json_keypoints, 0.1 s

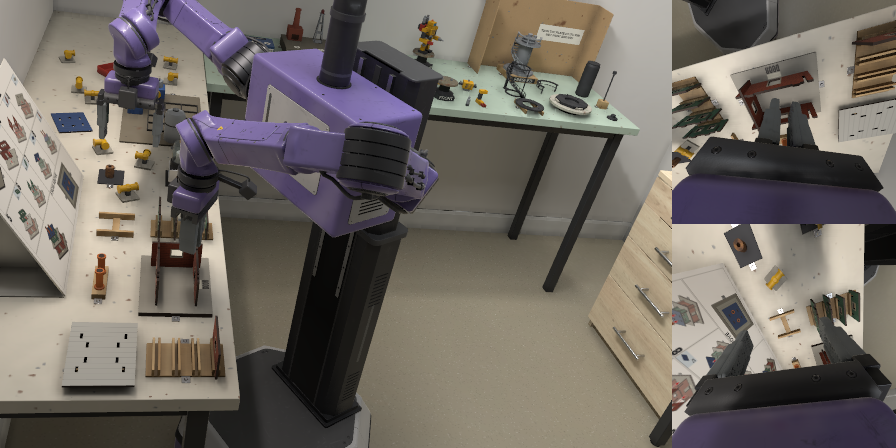R 348 -236 181, 0 0 -100, -80 61 0, 94. L 370 57 115, 0 -1 -100, 79 61 0, 15. Base. Camera 949 954 863, -61 -59 -53, -76 62 19
{"right": {"points": [348.7, -236.3, 301.1, 393.6, -270.9, 181.0, 302.9, -201.8, 181.3]}, "left": {"points": [369.6, 57.7, 235.3, 384.1, 67.7, 115.3, 356.1, 46.3, 115.3]}, "base": [0.0, 0.0, 0.000]}

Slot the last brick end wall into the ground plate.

{"right": {"points": [348.4, -236.4, 301.1, 393.3, -271.1, 181.0, 302.6, -202.0, 181.2]}, "left": {"points": [377.1, 86.8, 234.7, 393.4, 95.1, 114.8, 362.0, 79.1, 114.6]}}
